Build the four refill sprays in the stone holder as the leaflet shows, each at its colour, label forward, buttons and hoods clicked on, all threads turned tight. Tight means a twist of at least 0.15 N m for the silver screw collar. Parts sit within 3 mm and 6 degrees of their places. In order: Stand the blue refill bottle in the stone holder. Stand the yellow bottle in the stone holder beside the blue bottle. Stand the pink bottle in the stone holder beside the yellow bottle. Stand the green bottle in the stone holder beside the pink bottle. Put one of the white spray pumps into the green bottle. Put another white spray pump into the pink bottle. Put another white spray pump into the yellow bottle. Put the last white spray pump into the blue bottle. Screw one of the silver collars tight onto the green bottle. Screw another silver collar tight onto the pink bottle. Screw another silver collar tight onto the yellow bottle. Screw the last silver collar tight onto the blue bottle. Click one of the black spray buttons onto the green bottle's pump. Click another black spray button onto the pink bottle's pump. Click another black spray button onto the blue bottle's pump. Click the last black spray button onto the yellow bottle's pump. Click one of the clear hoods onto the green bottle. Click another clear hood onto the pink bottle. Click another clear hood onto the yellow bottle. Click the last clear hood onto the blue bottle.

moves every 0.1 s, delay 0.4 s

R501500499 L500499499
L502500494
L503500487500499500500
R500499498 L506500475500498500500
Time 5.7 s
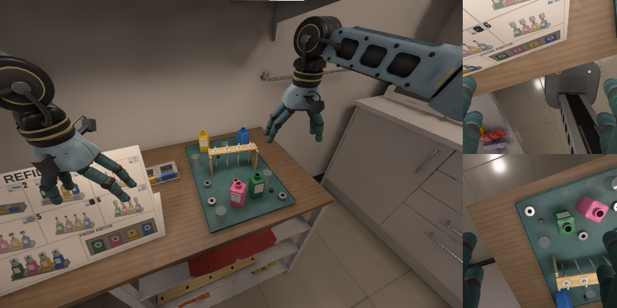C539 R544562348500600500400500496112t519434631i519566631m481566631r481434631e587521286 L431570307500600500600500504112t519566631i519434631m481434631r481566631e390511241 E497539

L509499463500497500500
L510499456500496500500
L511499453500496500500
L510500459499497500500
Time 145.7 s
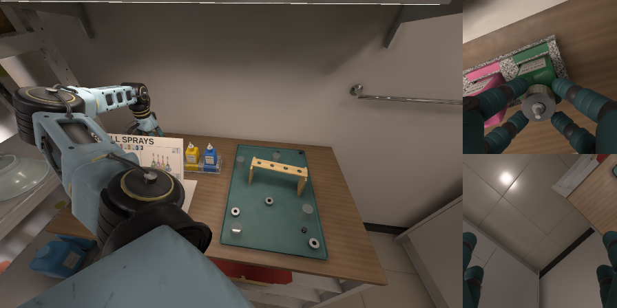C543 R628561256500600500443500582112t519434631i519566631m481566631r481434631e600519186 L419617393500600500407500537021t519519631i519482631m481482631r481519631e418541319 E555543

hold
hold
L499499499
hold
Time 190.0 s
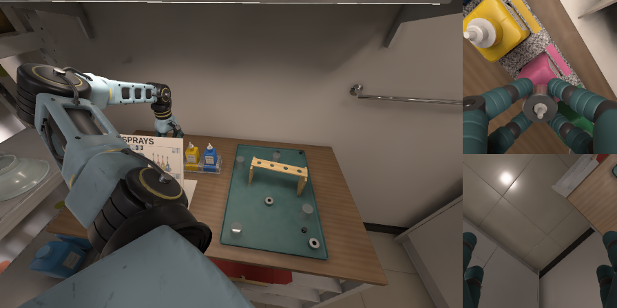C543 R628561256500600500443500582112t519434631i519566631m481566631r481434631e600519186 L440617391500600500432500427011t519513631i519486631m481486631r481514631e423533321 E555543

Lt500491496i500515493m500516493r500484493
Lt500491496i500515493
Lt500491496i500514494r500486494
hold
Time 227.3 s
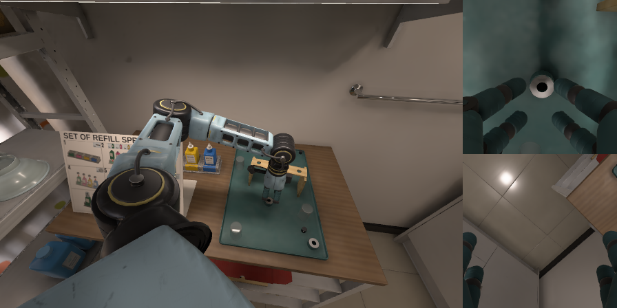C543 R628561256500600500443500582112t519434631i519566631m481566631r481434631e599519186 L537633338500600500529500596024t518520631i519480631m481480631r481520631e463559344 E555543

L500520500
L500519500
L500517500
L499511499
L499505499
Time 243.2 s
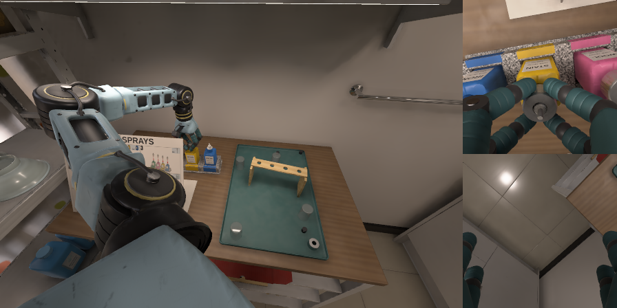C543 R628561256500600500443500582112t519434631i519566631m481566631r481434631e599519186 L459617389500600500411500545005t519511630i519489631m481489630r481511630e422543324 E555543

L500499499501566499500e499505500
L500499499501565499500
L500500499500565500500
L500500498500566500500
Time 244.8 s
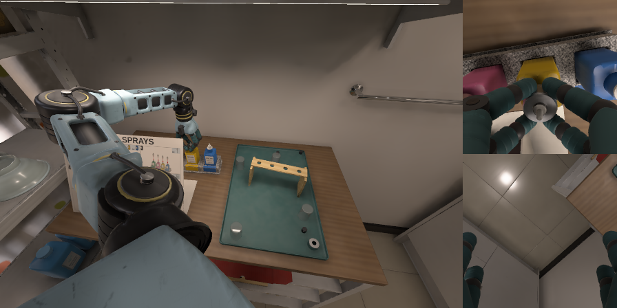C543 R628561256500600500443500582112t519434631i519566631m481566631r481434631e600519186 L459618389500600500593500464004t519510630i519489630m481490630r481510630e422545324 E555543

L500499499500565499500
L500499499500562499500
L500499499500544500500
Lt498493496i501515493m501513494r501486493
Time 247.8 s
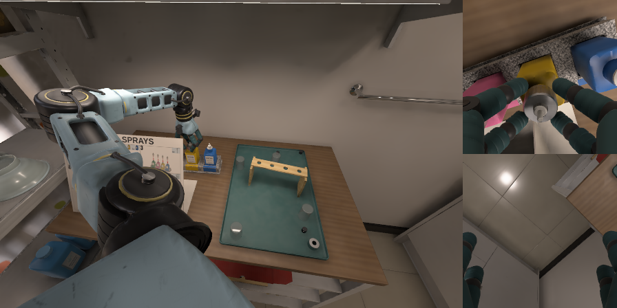C543 R628560256500600500443500582112t519434631i519566631m481566631r481434631e600519186 L459618389500600500594500465021t519519631i519482631m481481631r481519631e422544324 E555543

L500499498500434500500
L500498499500435500500
L500499499500435500500e500501500
L500499499500434501500
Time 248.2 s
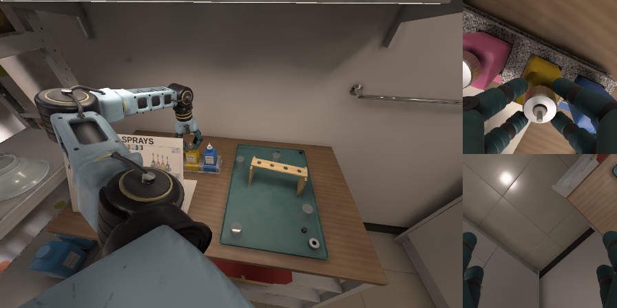C543 R628560256500600500443500582112t519434631i519566631m481566631r481434631e599519186 L459618389500600500591500541021t519519631i519482631m481481631r481519631e422544324 E555543

L500499499500434501500
L500499499500434500500
L500499499500435500500
L500499498500435500500e501500501
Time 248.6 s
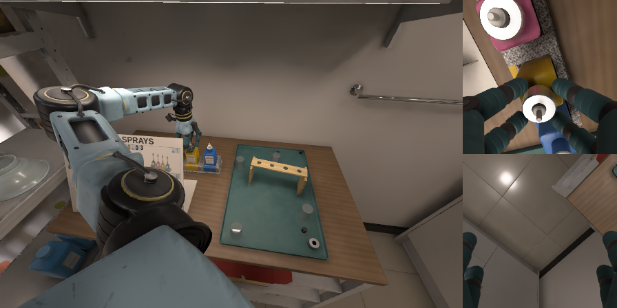C543 R628561256500600500443500582112t519434631i519566631m481566631r481434631e599519186 L459618389500600500535500594021t519519631i519482631m481481631r481519631e422543324 E555543

L499498498500435500500
L499498499500434500500
L499499499500434500500
L500499499500434500500e501503502
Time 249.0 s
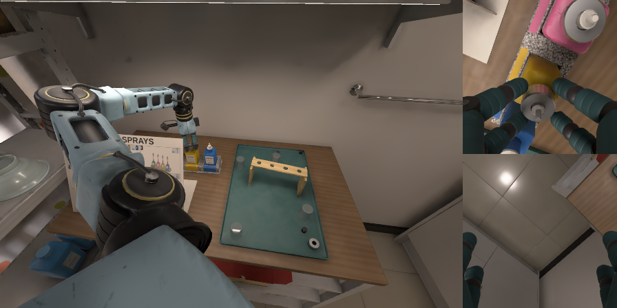C543 R628561256500600500443500582112t519434631i519566631m481566631r481434631e600519186 L459618389500600500459500591021t519519631i519482631m481481631r481519631e423543324 E555543

L500499499500446500500
L500499499500467500500
hold
hold
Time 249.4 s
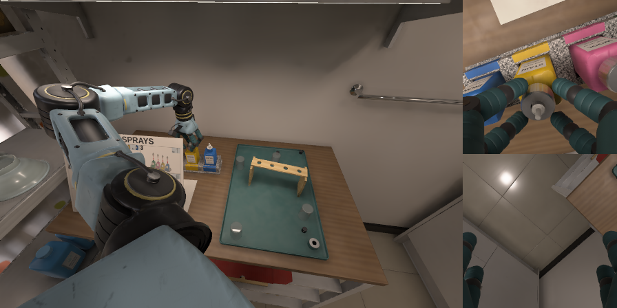C543 R628560256500600500443500582112t519434631i519566631m481566631r481434631e599519186 L459618389500600500406500535021t519519631i519482631m481481631r481519631e423542324 E555543

hold
hold
Lt500496500i500504500m500504500r500496500
hold
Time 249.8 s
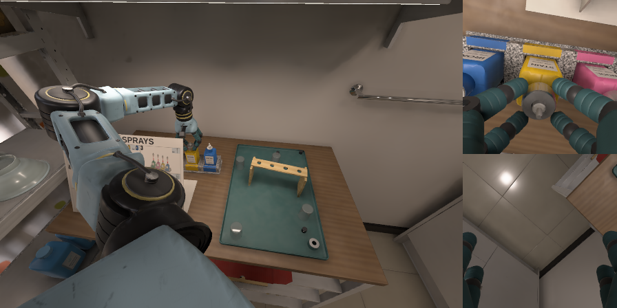C543 R628561256500600500443500582112t519434631i519566631m481566631r481434631e600519186 L459618389500600500400500497021t519519631i519482631m481481631r481519631e423543324 E555543

Li500504500
Lt500496500i500504500m500504500r500496500
Li500505500m500504500r500496500
Lt500496500
Lt500501500i500499500m500504500r500496500
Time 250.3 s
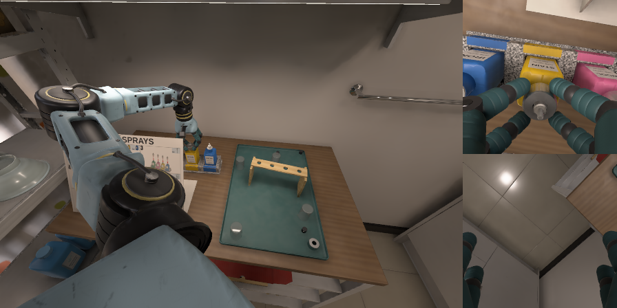C543 R628561256500600500443500582112t519434631i519566631m481566631r481434631e600519186 L459618389500600500400500497014t519515631i519485631m481484631r481515631e423543324 E555543

Lt499500500i500502499m500501500r500499500
Lt500496498i500508496m500506497r500493497
Lt500492497i500514494m500510495r500490495
L500499498500504500500i500512495
L500499498500522500500i500510496m500508497
L500500498500542500500
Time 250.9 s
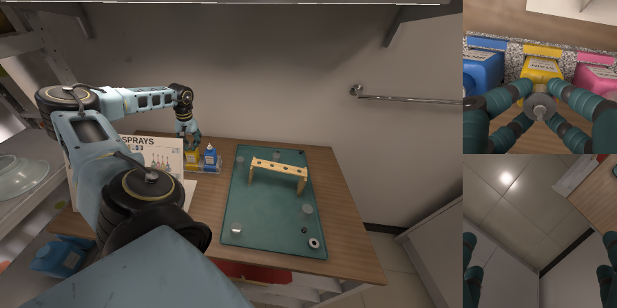C543 R628561256500600500443500582112t519434631i519566631m481566631r481434631e599519186 L459618389500600500400500497011t519514631i519486631m481487631r481513631e423543324 E555543

L500500499500557499500
L500500499500563499500i500511496m500509497r500490496
L499499499501565500500t500493497i500513495m500511496r500488495
L499499499501566500500t500492497i500515494m500512495r500486494e500504501
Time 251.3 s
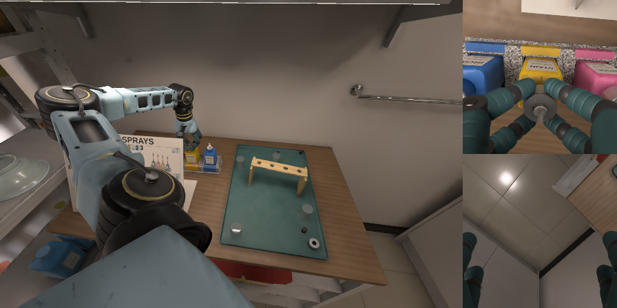C543 R628561256500600500443500582112t519434631i519566631m481566631r481434631e600519186 L459618389500600499401500511006t519511630i519489630m481489630r481511630e423543324 E555543

L499499498501566500500
L500499498500566500500i500514494
L500500498500566500500t499493497
L500500499500566500500
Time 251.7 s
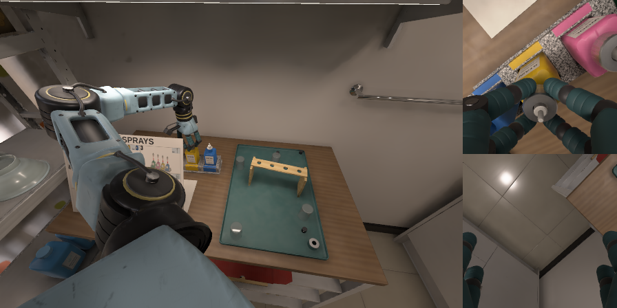C543 R628561256500600500443500582112t519434631i519566631m481566631r481434631e599519186 L459618389500600500434500575005t519511630i519489630m481490630r481511630e423543324 E555543

L500500499500565500500
L500499499501565500500e500504501
L500499499501566500500
L500499499501566500500
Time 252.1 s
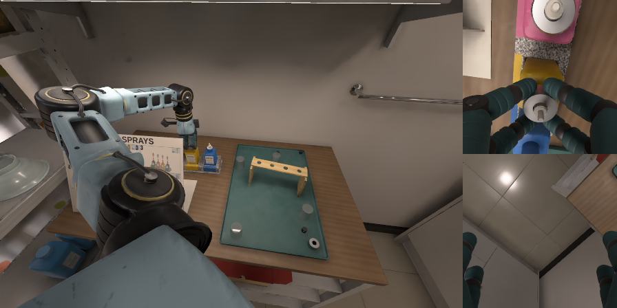C543 R628560256500600500443500582112t519434631i519566631m481566631r481434631e599519186 L459618389500600499507501600004t519510630i519490630m481490630r481510630e423543324 E555543

L499499499500566500500
L499499499500565500500
L500500498500565500500
L500500498500566499500e499502499
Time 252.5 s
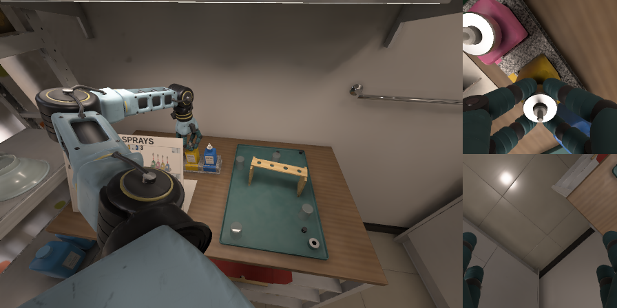C543 R628560256500600500443500582112t519434631i519566631m481566631r481434631e599519186 L459618389500600500576500565004t519510630i519490630m481490630r481510630e423544324 E555543

L500499499500566499500
L499499499500566499500
L499499499501565500500
L500499498501565500500e500503501
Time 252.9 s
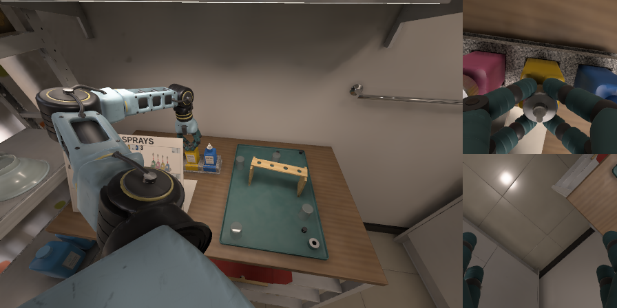C543 R628560256500600500443500582112t519434631i519566631m481566631r481434631e599519186 L459618389500600499600500493004t519510630i519490630m481490630r481510630e423544324 E555543

L500499499500566500500
L500500499500566500500
L500500499500566500500
L500500498500562500500
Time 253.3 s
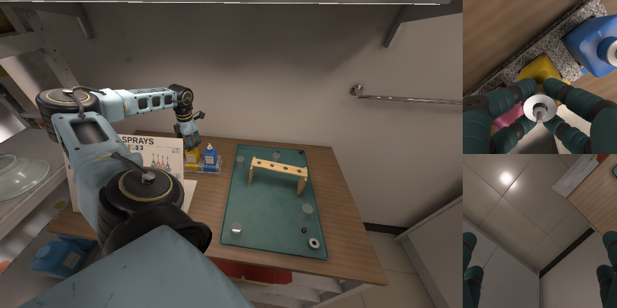C543 R628561256500600500443500582112t519434631i519566631m481566631r481434631e600519186 L459618389500600500565500424004t519510630i519490630m481490630r481510630e422544324 E555543

L500499498500544500500
hold
L499499499
Lt499496499i500509496m500507497r500492497
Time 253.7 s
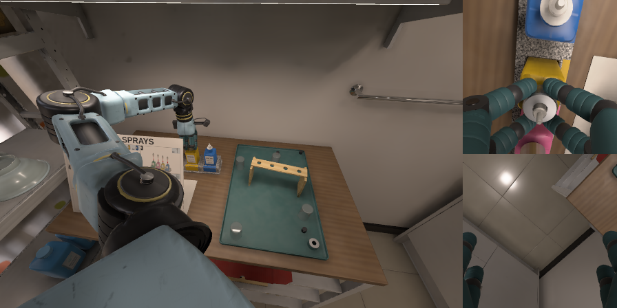C543 R628561256500600500443500582112t519434631i519566631m481566631r481434631e600519186 L459619389500600500492500400004t519510630i519490630m481490630r481510630e422545324 E555543

hold
hold
Lt500498499i500505498m500504499r500495498
Lt500499500i500501500m500501500r500499500
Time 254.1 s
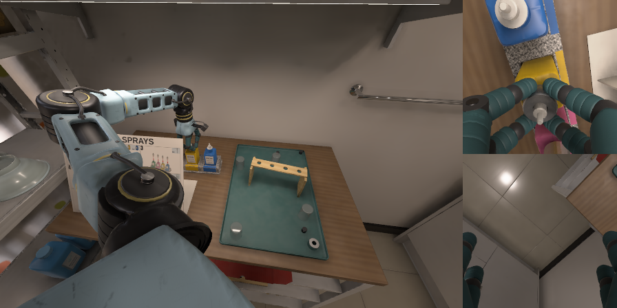C543 R628561256500600500443500582112t519434631i519566631m481566631r481434631e600519186 L459619389500600500464500407004t519510630i519490630m481490630r481510630e422545324 E555543

Lt500502500i500498500m500498500r500502500
Lt500504500i500496500m500496500r500504500
hold
Li500497500m500497500
Lt500502500i500498500r500502500
hold
L500499499500489500500
L500499499500468500500e500503500
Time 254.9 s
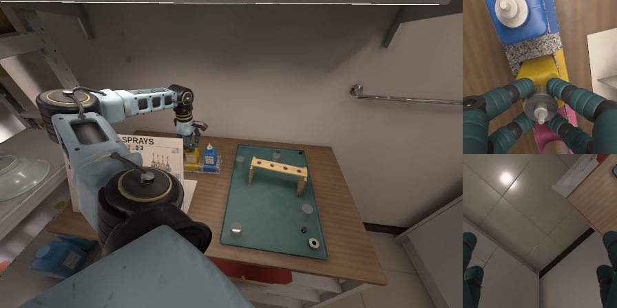C543 R628561256500600500443500582112t519434631i519566631m481566631r481434631e599519186 L459619389500600500464500407013t519515630i519486630m481486630r481515630e422545324 E555543

L500499499500449500500
L500499498500439500500
L500499498500435500500
L500499498500434500500t500499500
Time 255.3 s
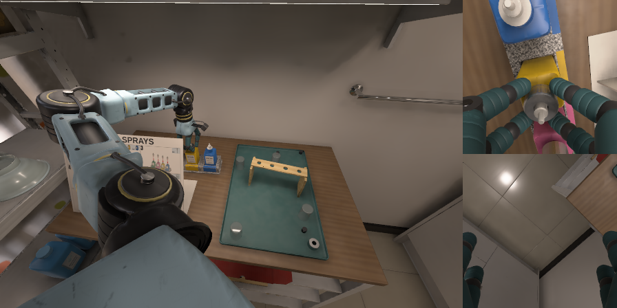C543 R628561256500600500443500582112t519434631i519566631m481566631r481434631e600519186 L459619389500600500477499403016t519516630i519484631m481485630r481516630e422545324 E555543

L500498499501434500500e499501499
L499499499501435500500
L500499499500435500500
L500499498500435500500
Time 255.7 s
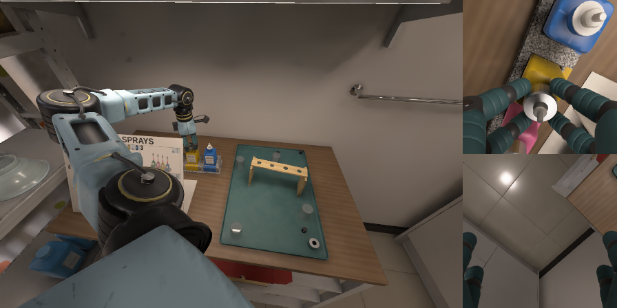C543 R628560256500600500443500582112t519434631i519566631m481566631r481434631e599519186 L459619389500600499541499409016t519516630i519484631m481485630r481516630e422545324 E555543

L500499498500434500500
L500499499500434501500
L500499499500434500500e500502500
L500499499500435500500
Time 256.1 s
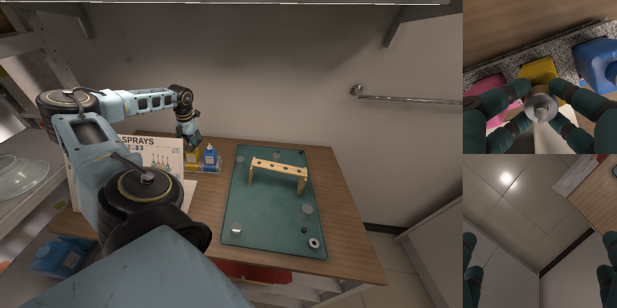C543 R628561256500600500443500582112t519434631i519566631m481566631r481434631e600519186 L459619389500600500594500465015t519515630i519484631m481485630r481516630e422545324 E555543

L500498498500435500500
L499499498500435500500
L500499498500434500500
L500499499500434500500
